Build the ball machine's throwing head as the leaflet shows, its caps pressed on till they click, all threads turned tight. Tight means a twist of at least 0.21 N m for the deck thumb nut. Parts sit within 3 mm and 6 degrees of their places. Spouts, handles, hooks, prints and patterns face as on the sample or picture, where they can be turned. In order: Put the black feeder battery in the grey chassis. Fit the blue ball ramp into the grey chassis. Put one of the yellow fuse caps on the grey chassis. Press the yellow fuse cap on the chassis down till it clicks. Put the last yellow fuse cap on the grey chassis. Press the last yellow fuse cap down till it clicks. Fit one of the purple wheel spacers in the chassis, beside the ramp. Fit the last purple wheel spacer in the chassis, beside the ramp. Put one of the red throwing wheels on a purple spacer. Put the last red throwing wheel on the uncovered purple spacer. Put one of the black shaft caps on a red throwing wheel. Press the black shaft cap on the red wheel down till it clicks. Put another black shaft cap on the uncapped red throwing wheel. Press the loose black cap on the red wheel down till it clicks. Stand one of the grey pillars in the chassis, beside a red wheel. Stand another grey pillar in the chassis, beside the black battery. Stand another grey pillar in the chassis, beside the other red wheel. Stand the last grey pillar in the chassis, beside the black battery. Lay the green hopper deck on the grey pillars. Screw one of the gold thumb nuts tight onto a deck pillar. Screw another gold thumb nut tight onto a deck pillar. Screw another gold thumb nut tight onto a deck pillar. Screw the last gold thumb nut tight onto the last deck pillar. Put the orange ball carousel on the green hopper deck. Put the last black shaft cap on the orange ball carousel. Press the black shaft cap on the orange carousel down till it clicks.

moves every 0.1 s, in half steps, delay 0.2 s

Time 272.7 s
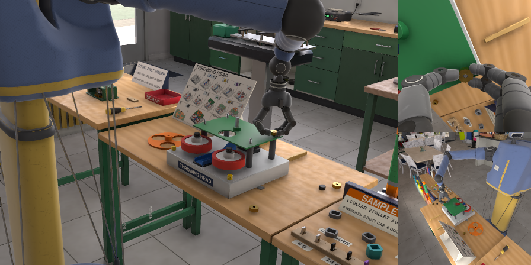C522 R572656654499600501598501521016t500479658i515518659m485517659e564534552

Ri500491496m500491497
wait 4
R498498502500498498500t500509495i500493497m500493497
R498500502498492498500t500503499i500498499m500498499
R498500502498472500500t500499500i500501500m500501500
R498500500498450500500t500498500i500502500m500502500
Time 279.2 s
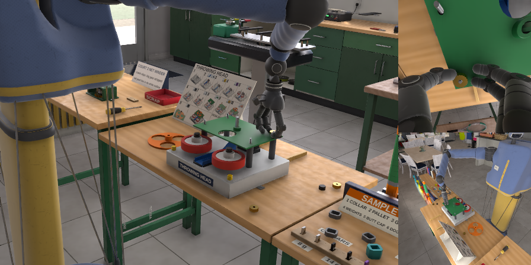C522 R569656656501600500484500599030t500472659i515525660m485525660e566528556

R507496526500602500500t500507498e503514516
R515496523500604500500e503510516
R521496521500606500500e501516512
R527498514500606500500t500507497e500516508
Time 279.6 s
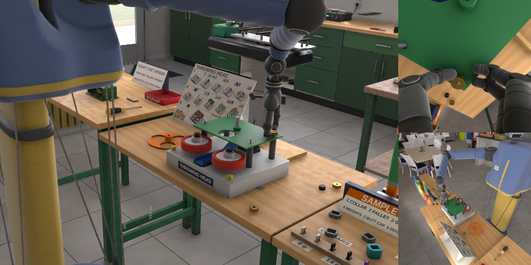C522 R570656660500600500553500585029t500473659i515525660m485525660e566531560

R531496508500608498500
R530496500500604498500
R520494499500572500500t500503498
R508496498500534500500t500501499
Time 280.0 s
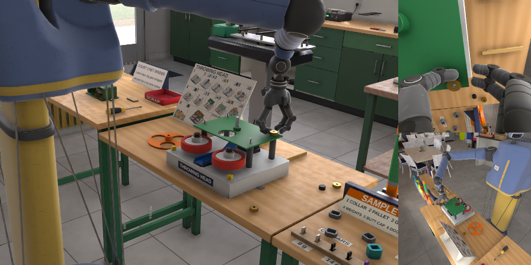C522 R576656662500600500594500534025t500478657i515525660m485525660e566534561

R498496500t500499500
Rt500498501
R494496500500496500500t500497501
R482496503500464500500t500497502e500496498
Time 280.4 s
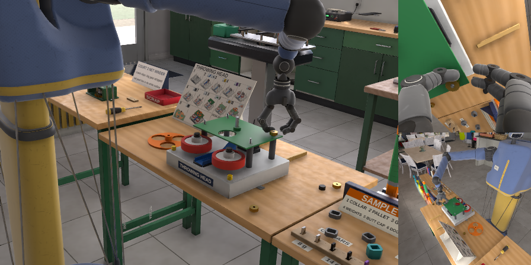C522 R577656662500600500598500520025t500478657i515525660m485525660e566535560

R464496506502422500500t500496502e502486502
R458494500502398500500
R461494490500392500500
R471496482500394500500
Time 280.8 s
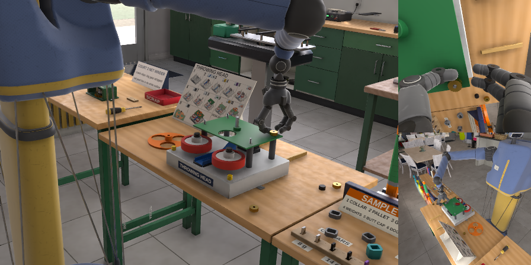C522 R571656662500600500573500569029t500474659i515525660m485525660e566533560

R481498477500400500500e497486484
R487498475500402500500
R495496476500404500500
R501496476500402500500
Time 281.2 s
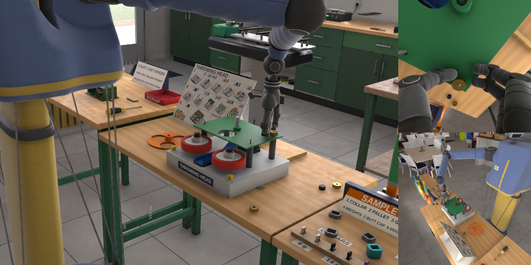C522 R567656657500600501508499600029t500473659i515525660m485525660e566530557

R505496480498402500500e497486486
R509498485498402500500e500484494
R514496491500404500500e500486498
R514498495500404500500e502484502
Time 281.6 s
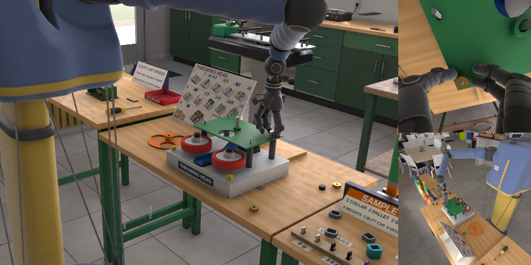C522 R569656654500600500449500586029t500473659i515525660m485525660e565527554

R514496499500402500500
R510496503500402500500
R506496508500400498500
R503498512500400498500e505488518
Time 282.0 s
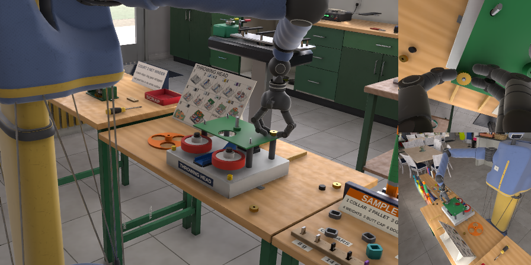C522 R572656653499600500403499524029t500473659i515525660m485525660e565524555

R499496514500398498500e507482526
R495496514500400500500
R488498509500398500500
R486492505500396500500
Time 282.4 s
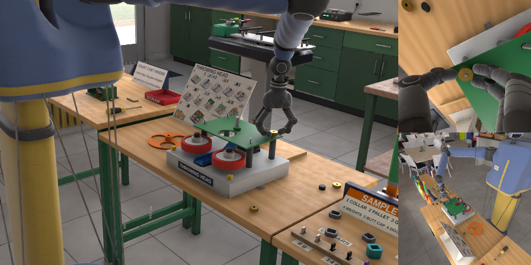C522 R572656656499600500412499453029t500473659i515525660m485525660e567521559

R480498501500394498500e505482512
R480498495500398498500
R484496493500400500500
R487498485500402500500
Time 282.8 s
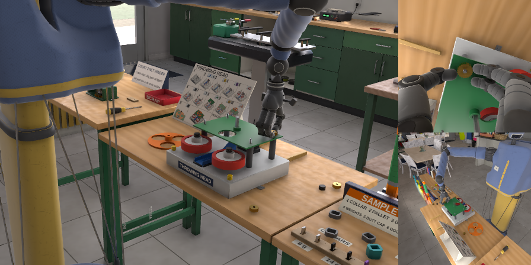C522 R570656656500600500460500408029t500473659i515525660m485525660e567517561

R491498480500402500500e497484490
R497496478500402500500
R503494480500406500500
R507498478500406500500
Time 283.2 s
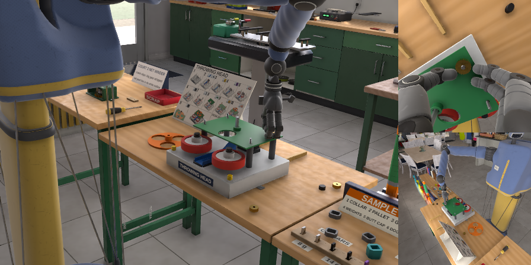C522 R568656652500600500529500404029t500473659i515525660m485525660e567514559

R517496483500406500500e498482494
R525498489500406500500
R526496497500424500500
R506498502500490500500
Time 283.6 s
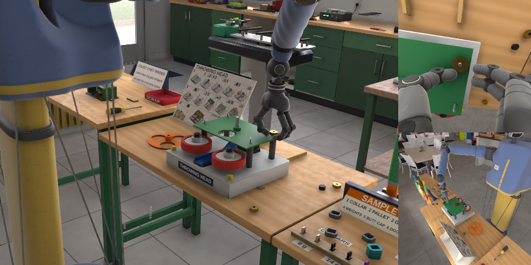C522 R573656648500600500587500450030t500473659i515525660m485525660e566510557

R488496505500558498500t500501499
R480496509500594498500e500518498
R481496513500602500500t500502499e502518504
R485496517500602500500
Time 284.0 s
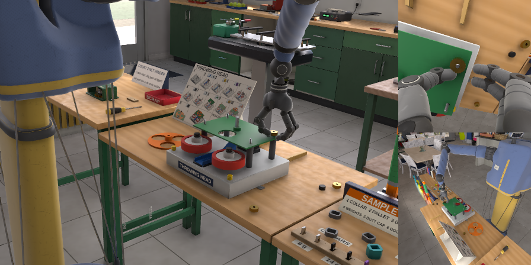C522 R571656649500600500562500422030t500472659i515525660m485525660e566512557

R489496519500602500500
R493498516500600500500t500503499e502522506
R497496514500602500500e502518504
R501496512500602500500t500502499e502516504
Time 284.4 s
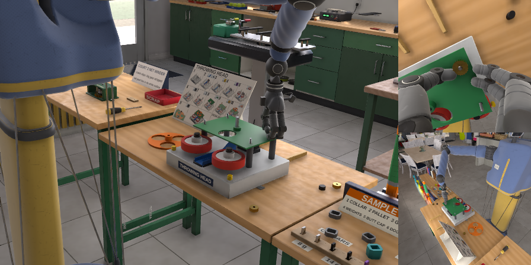C522 R569656652500600500505500400030t500473659i515525660m485525660e566516558

R503496510500604500500e500520500
R504496506500604500500
R504496502500604500500t500503499
R502498500500604500500e498518492
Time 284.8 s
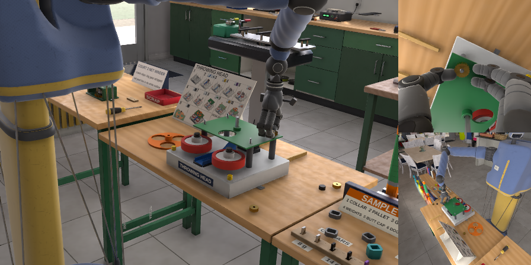C522 R570656655500600500438500422030t500473659i515525660m485525660e567519559

R500498496500606500500
R496498494500604500500e497512490
R494498494500604500500t500504498
R490496495500604500500t500505498
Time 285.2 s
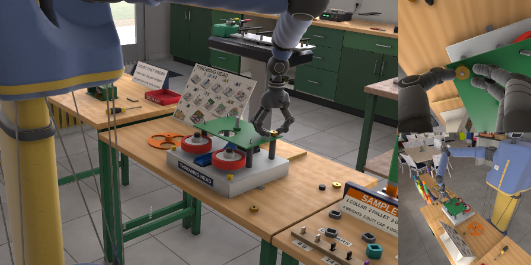C522 R571656655500600500400500493031t500472659i515525660m485525660e566522558

R486496497500602500500
R484498501500600500500t500506498e498516496
R484498507500600500500e498516500
R485496513500600500500t500507498e500514506
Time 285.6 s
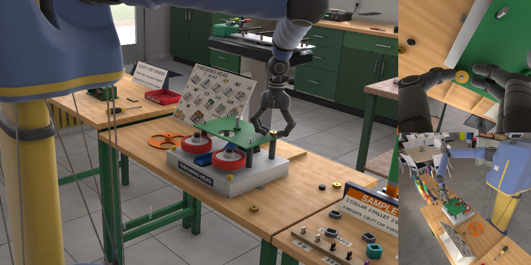C522 R570656654499600500420499560031t500472659i515525660m485525660e565525555

R487498517500600500500
R491496521500600498500t500507497
R495494524500600498500
R499498524500600500500e503514516
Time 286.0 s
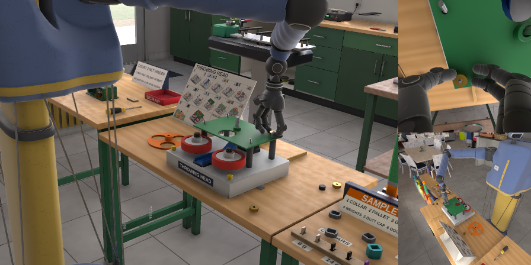C522 R568656656500600500479500598030t500473659i515525660m485525660e565528556

R505496526500600500500t500507497
R511496525500602500500
R517496525500604498500
R525496519500608498500t500507497e500516508
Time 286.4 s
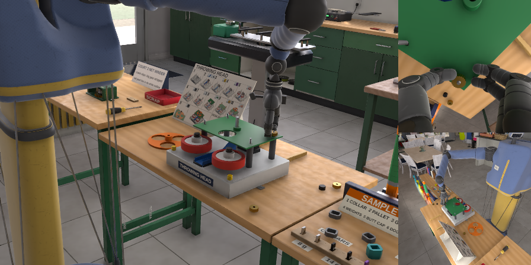C522 R569656659499600500541500591030t500473659i515525660m485525660e566531559

R529496510500608500500e500510506
R530496502500606500500e498512498
R512496501500560500500e498510498
R482496505500476500500t500501499e502496506
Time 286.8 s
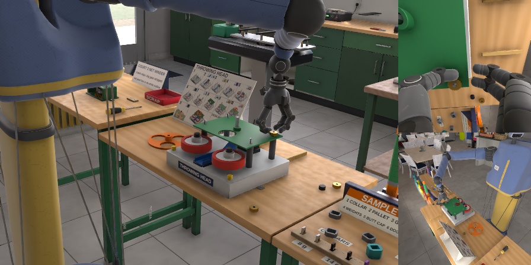C522 R576656662500600500595500531024t500478657i515525660m485525660e566534560

R462496504500414498500t500499500
R460496494500394498500t500496502
R467496484500394500500t500495502
R475498477500396502500t500496502e497484482
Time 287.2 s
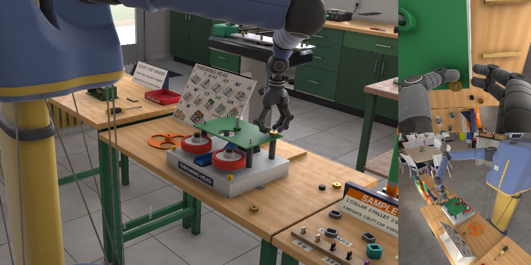C522 R570656662501600500570499571025t500478657i515525660m485525660e566533560

R485498475500396500500
R493496474500400500500
R499496476500402500500
R503496480500404500500e497484488
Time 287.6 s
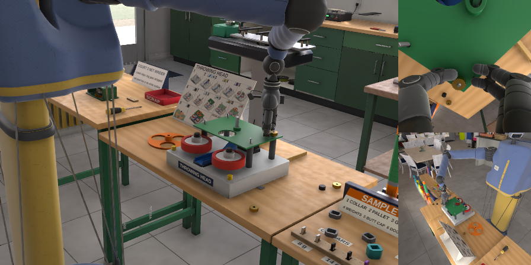C522 R567656656500600501494499600028t500474658i515525660m485525660e565530556

R507496484498406500500
R511496489498406500500
R514496493500404500500
R514496497500404500500e500488500
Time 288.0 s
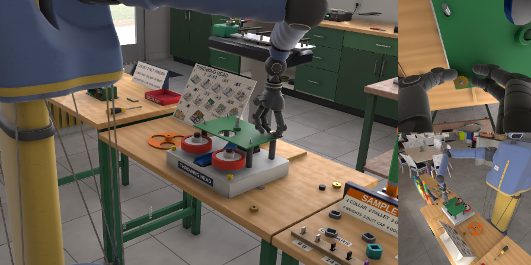C522 R569656653500600500438500579029t500474659i515525660m485525660e565527554

R512498501500402500500e505484510
R508498508500402500500e505486514
R505498510500402498500e505492516
R503492514500400498500
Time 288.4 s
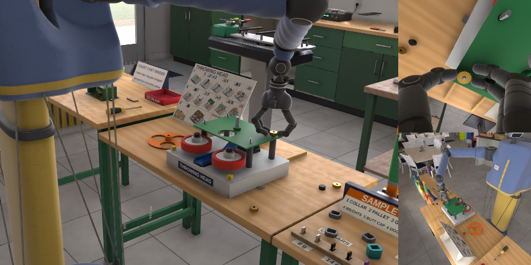C522 R572656653499600500401499511029t500474659i515525660m485525660e566524556

R496500508500428500500
R498496504500468500500
R498496500
hold
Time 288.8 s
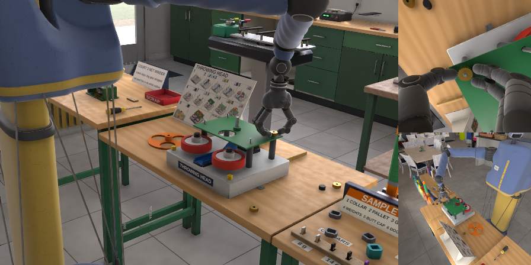C522 R573656655499600500405499470029t500474659i515525660m485525660e566522558

Rt500502500i500499500m500498500
R496498500t500506500i500490500m500490500
R496500502502504498500m500495500
R496500502502512498500i500495500m500495500
R496498500500520500500t500499499i500499499m500499499
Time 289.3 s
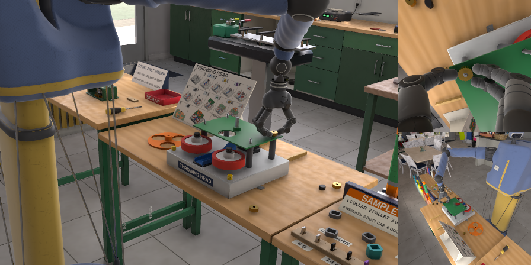C522 R573656655500600500404500471019t500478659i515520660m485519660e566522558

R496500500500546500500t500507496i500494497m500493497e500504502
R496500502500576500500t500514492i500488494m500488494
R496498502500594500500t500518490i500486493m500487493
R496498500500600500500
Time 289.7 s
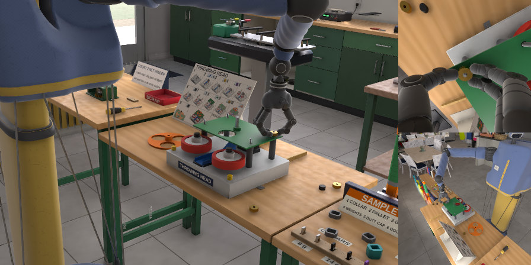C522 R573656655500600500400500503016t500478658i515518659m485515659e566523557

R496496500500602498500t500518490i500485493m500489494e498516496
R496496500500602498500t500518491m500489495
R496496500500600500500
R496496500500600500500e498516496
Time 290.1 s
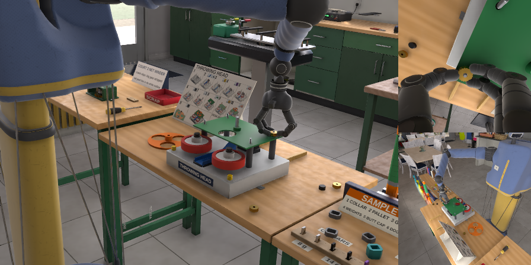C522 R573656655501600500421500561015t500479658i515518659m485514658e566526556

R496496502500600500500t500516491i500486494m500490495
R494496502500602500500t500515492i500487494m500491495
R494496502500602500500e498512496
R496496502500574500500i500488495m500491496
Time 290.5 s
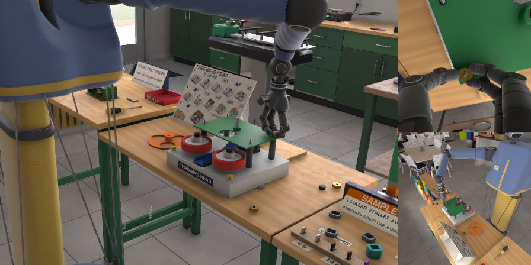C522 R573656654500600500489500599015t500478658i515518659m485514659e565530555

R498496504500534498500t500515492
Ri500490495m500488494
R500498502t500514492i500491495m500488494
hold
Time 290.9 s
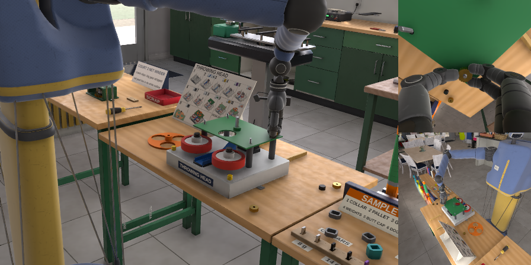C522 R572656654500600500521500598016t500478658i515516659m485516660e565530554

R500496502500512500500
R500496502500524502500
R500498502500548502500
R500496500500576500500
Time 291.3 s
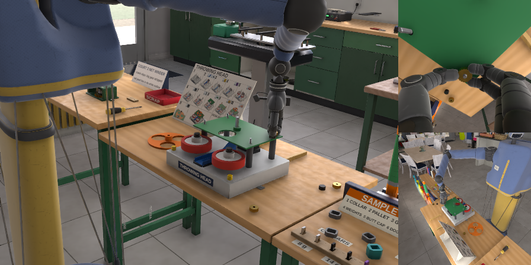C522 R572656654500600500526500597016t500478658i515516659m485516659e565531554

R498496502498594500500e498514498
R498496502498600500500
R500496500500600500500e498508496
R500496498500598500500t500515492i500494497m500486494
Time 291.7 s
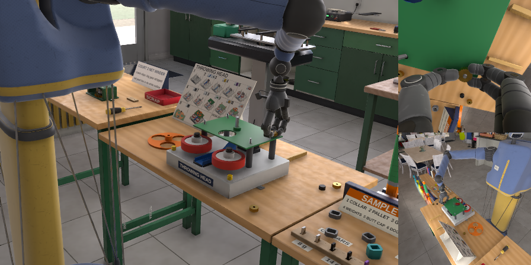C522 R572656655499600500577501564015t500478658i515514658m485518660e564533554

R502496496500572500500
R502496494500534500500i500497498m500484493
hold
hold
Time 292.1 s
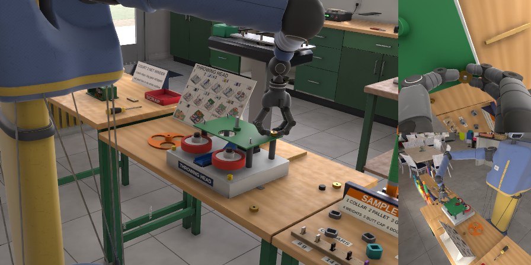C522 R572656655500600500598500521014t500479658i515512658m485519660e564535553

R498496498t500509495i500498499m500490495
R498496502t500502499i500499500m500497499
R498496502t500499500i500501500m500501500
R498492500t500498500i500502500m500502500
R498476498500500500500t500497500i500504500m500503500
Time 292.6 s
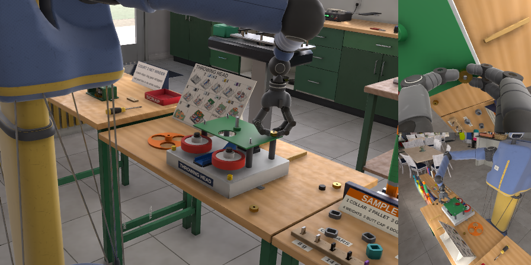C522 R572656655500600500598500520016t500478658i515512658m485520661e564535554

R504458496500494500500t500495500i500508500m500504499
R523450489502476500500t500487501i500520498m500513499
R541456480502456500500t500489502i500522501m500514501e497470480
R549488473500442500500i500515502m500510501
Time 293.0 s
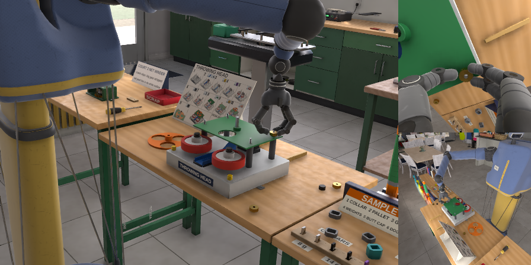C522 R573652655499600500597501524026t500473658i515518659m485524660e564532552

R555504473500436500500i500506502
R557514473500434500500
R555518473500434498500
R554522471500434498500e500496500
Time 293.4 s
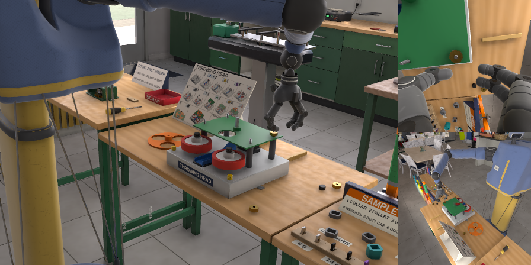C522 R586650649499600500575501566050t500463660i515536661m485536661e563529549

R554522471500434498500
R557522473500434498500
R554524471500434498500
R554524471500434498500
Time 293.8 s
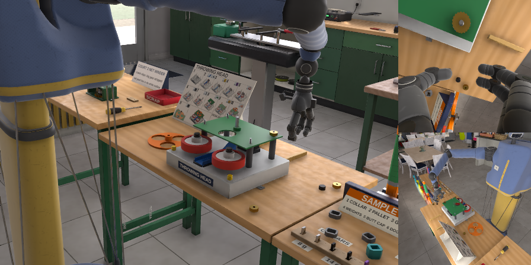C522 R598656643499600500536500593050t500463660i515536661m485536661e563529549

R556524471500434498500e505502514
R557526473500434498500e505502516
R555528473500434498500e507502520
R554532471500434498500e507508522
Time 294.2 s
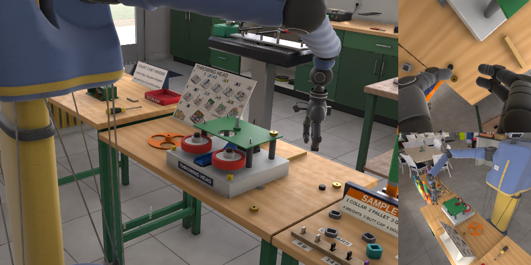C522 R610662637499600500489500599050t500463660i515536661m485536661e564529550

R557534473500434498500e505508524
R554546471500434498500e510514535
R553554473500436498500
R541560480500450498500
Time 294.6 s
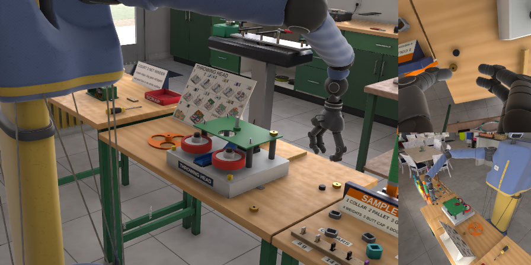C522 R622671630499600500444500583050t500463660i515536661m485536661e565530555

R529562484500464498500
R512552491500480498500
R502534498
R498514500
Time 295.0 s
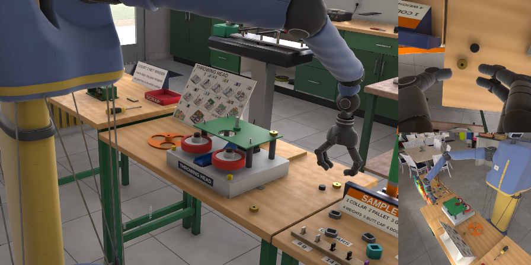C522 R629683627499600499424500565050t500463660i515536661m485536661e566535562

R496502500
hold
hold
hold
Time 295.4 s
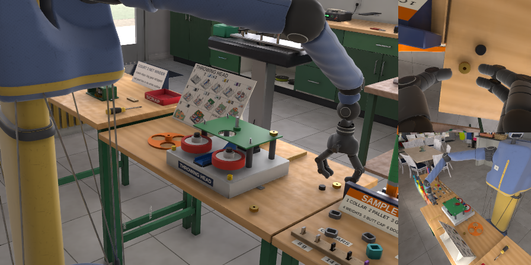C522 R629686627500600500423500564050t500463660i515536661m485536661e566537562

hold
R498512498t500509498i500491499m500491499
R500528496t500512498i500487499m500488499
R500538496m500489499
R498534500t500512499i500487499m500487499
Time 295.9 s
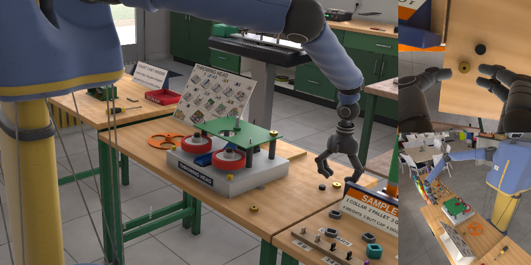C522 R629688627500600499423500564042t500468659i515532661m485532661e566538563

R496520500t500500499i500499499m500499499
R498506500t500504497i500495497m500495497
Rt500509494i500492495m500492495
Rt500516491i500486493m500486493
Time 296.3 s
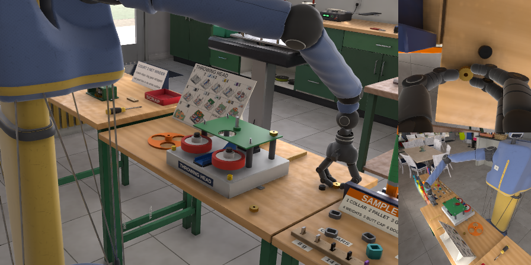C522 R630695627500600500423500564022t500477657i515521659m485521659e566542565

Rt500514493i500488495m500489495
Rt500511496i500488496m500490497
Rt500509497i500490497m500493498
hold
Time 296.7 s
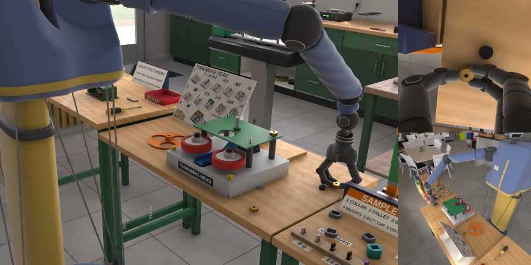C522 R630695627500600500423500564016t500481655i515519658m485518657e566542565

hold
hold
R496476500t500508496i500491496e500490500
R496450500e499474488
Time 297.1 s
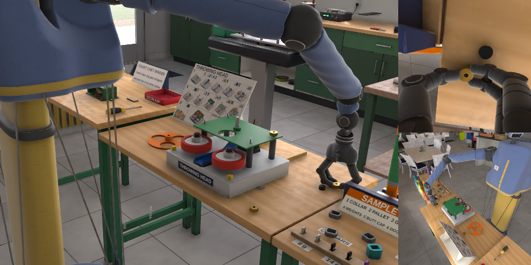C522 R630695627500600500423500564016t500480656i515519659m485518658e566542565

R492416500502496500500t500509496e501454474
R484396503502492500500t500508497
R474386503500484500500t500509496i500490495m500492497
R462388504498476500500t500511495i500489495m500491496
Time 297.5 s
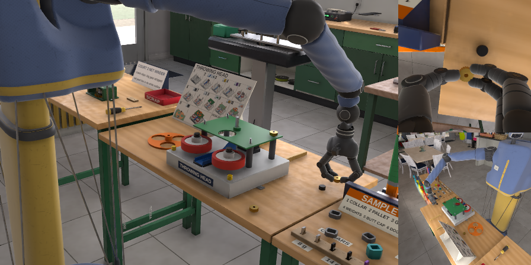C522 R629683627500600501422500563016t500480656i515519659m485518659e566532558

R444396505498462502500t500513494i500488494m500490496
R430406508500450502500t500512494m500490495
R416428509500442502500t500514494i500486494m500489495e490456463
R406448509498436502500t500513494e490464473
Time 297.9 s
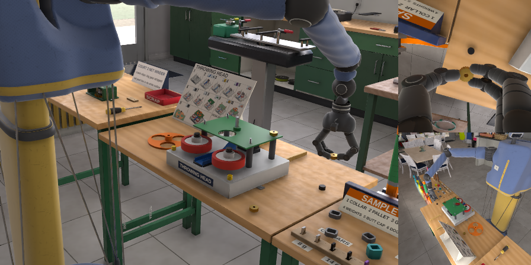C522 R618659628501600501408501540016t500480657i515519659m485518659e563521547

R402466510498432502500e491478475
R402480510500432502500e491486477
R402486510500434502500t500512494i500487494m500490496
R402486510500434502500
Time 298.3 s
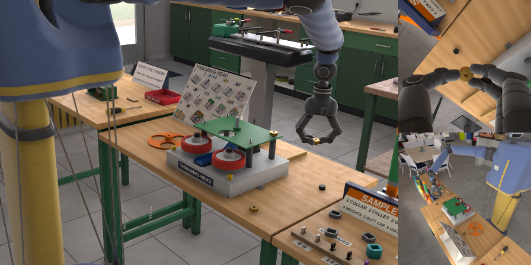C522 R602652629501600501400501500015t500480657i515519660m485517659e560515540

R400488510500432502500i500488494
R402484510500432502500t500511495
R402486510498434502500m500491496e498494496
R404486510500434502500e498492498
